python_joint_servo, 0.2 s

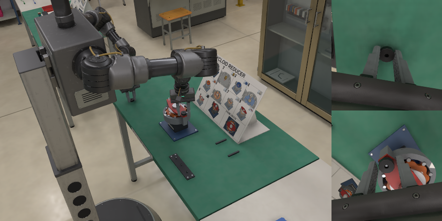R joints 82 9 -109 96 -70 -10 111, 458 -73 147, 0 0 -100, -91 41 0, 35. L joints 66 51 -122 106 -44 -27 48, 348 363 16, 0 0 -100, 100 1 0, 24. Torso joints 893. Base. Camera -126 -1241 1116, 31 75 -59, 89 -45 -9
right.servo_j([1.428, 0.162, -1.908, 1.684, -1.223, -0.180, 1.941])
right.gripper.move(0.035)
left.servo_j([1.156, 0.886, -2.122, 1.844, -0.760, -0.463, 0.840])
left.gripper.move(0.024)
torso.move(0.893)
base.move(0.000, 0.000, 0.000)

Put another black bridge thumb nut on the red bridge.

right.servo_j([1.476, 0.169, -1.907, 1.728, -1.232, -0.147, 1.975])
left.servo_j([1.199, 0.907, -2.114, 1.909, -0.816, -0.470, 0.894])
left.gripper.move(0.000)
torso.move(0.894)
